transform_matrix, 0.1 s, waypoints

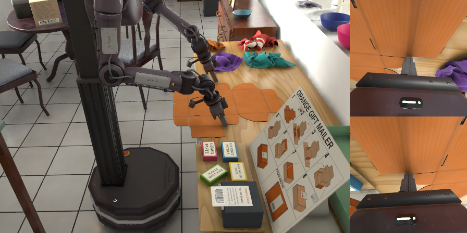R 468 -196 757, 41 1 -91, -1 100 0, 0. L 462 193 757, 41 1 -91, -2 100 0, 0. Base. Camera 313 -1296 1560, -4 82 -57, 100 2 -4
right matrix: -0.911 -0.014 0.413 0.468 -0.013 1.000 0.006 -0.196 -0.413 0.000 -0.911 0.757; gripper: 0.000
left matrix: -0.912 -0.016 0.409 0.462 -0.014 1.000 0.008 0.193 -0.409 0.001 -0.912 0.757; gripper: 0.000
base: 0.000 0.000 0.000

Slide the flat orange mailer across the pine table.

right matrix: -0.913 -0.015 0.407 0.462 -0.013 1.000 0.007 -0.195 -0.407 0.001 -0.913 0.761; gripper: 0.005
left matrix: -0.916 0.023 0.401 0.464 0.028 1.000 0.005 0.191 -0.401 0.016 -0.916 0.761
base: 0.000 0.001 0.000
